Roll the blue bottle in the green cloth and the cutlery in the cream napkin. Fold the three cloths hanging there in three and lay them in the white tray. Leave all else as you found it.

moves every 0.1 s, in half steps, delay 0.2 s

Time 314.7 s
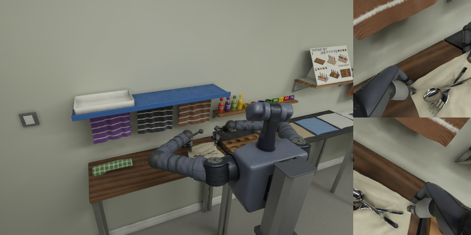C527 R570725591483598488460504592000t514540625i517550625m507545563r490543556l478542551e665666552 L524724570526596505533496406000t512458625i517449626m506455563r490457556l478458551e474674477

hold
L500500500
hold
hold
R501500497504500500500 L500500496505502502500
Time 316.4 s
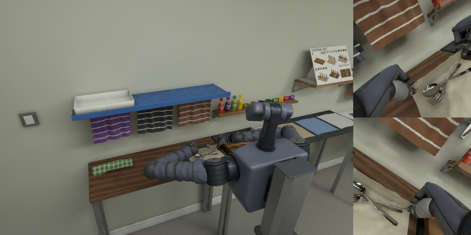C527 R573725585473593526459465584000t513540625i517550625m507545563r490543556l478542551e676675548 L526723563509591541520539410000t512458625i517449626m506455563r490457556l478458551e470680464

R507514488523500506500 L503512483522506509500
R507514488523500506500 L504514485522506509500
R507514488523500506500 L504512485522504509500
R507514488522502505500 L502512486521504507500
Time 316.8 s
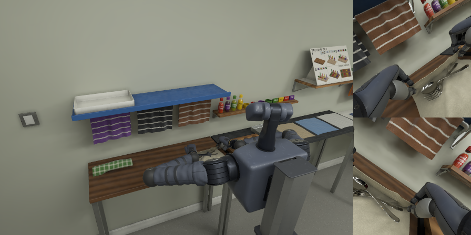C527 R574727583469587539461451578000t513540625i517550625m507545563r490543556l478542551e678681545 L528725560506584553513552416000t512458625i517449626m506455563r490457556l478458551e470686458

R506514490520504504500e497524490 L503514487523506506500
R505514491520504504500e496522491 L501514488523506506500
R505514491520502504500e496524491 L499512489523504506500
R504512494517502503500 L498510492518504505500e505516484
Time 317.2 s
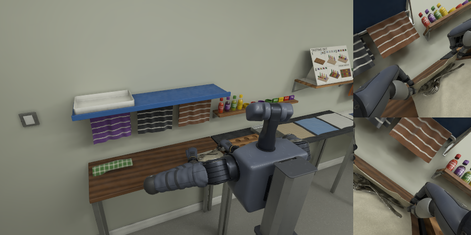C527 R575730581466577555464436568000t513540625i517550625m507545563r490543556l478542551e679688542 L529727557504573568506568427000t512458625i517449626m506455563r490457556l478458551e471693452

R504508498512502501500 L500508496513502503500e503508492
R503504501507502501500
L497504499503500501500
hold
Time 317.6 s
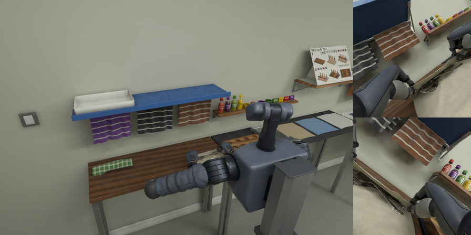C527 R575731579465569563466428561000t513540625i517550625m507545563r490543556l478542551e678692541 L529729556503564577502577436000t512458625i517449626m506455563r490457556l478458551e472696448

hold
hold
hold
hold
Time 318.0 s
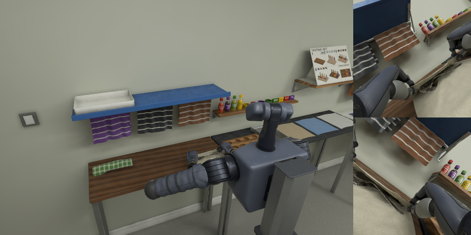C527 R575731579465569564467427560000t513540625i517550625m507545563r490543556l478542551e678692540 L529729556504564577501577436000t512458625i517449626m506455563r490457556l478458551e473697448

hold
hold
hold
hold
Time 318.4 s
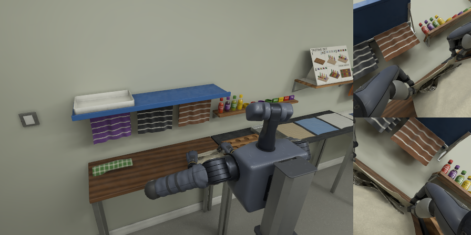C527 R575731579465569564467427560000t513540625i517550625m507545563r490543556l478542551e678692540 L529729556504564577501577436000t512458625i517449626m506455563r490457556l478458551e473697448

R503502501 L496500497
R505504497 L497502495
R507504492500502500500 L499504494503500501500
R507502492 L500504491504500500500
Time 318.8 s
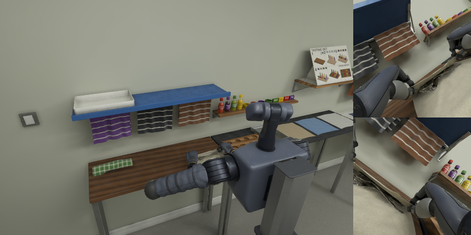C527 R575732579465569564467427560000t513540625i517550625m507545563r490543556l478542551e678692540 L529729556504564577501577436000t512458625i517449626m506455563r490457556l478458551e472697448

R507502492502502499500 L500502491504498500500
R509504491502504499500 L500502491504498500500
R508506489 L500504491
R506504490502502499500 L498504492503498501500
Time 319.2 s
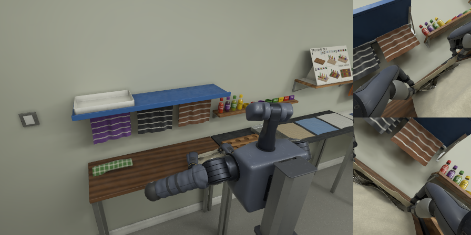C527 R576732577465568565468427560000t513540625i517550625m507545563r490543556l478542551e678693539 L530730554504561579501579439000t512458625i517449626m506455563r490457556l478458551e473698446

R506502495 L496504493503498501500
R505502497500502500500 L497502495
R504502500
hold
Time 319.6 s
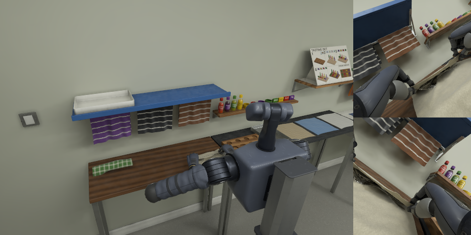C527 R577732575466567566469426560000t513540625i517550625m507545563r490543556l478542551e679695539 L530730552503559580501580441000t512458625i517449626m506455563r490457556l478458551e473699445

R504502503
hold
R500500500500500500500 L500500500500500500500
hold
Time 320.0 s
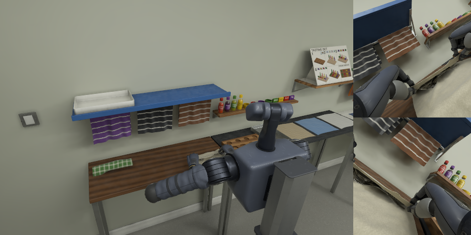C527 R577732574466567566469426560000t513540625i517550625m507545563r490543556l478542551e679695538 L531730552503559580501580441000t512458625i517449626m506455563r490457556l478458551e473699445

hold
hold
R500500500500500500500 L500500500
hold
hold
